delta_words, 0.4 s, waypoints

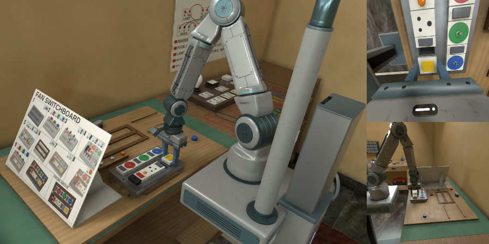R 19 689 955, 0 100 -1, -74 1 67, 44. Base. Camera 1578, 5 48 87, 99 -10 0

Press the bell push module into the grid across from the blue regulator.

R down 14 tipaway 0 close 10 B500500500
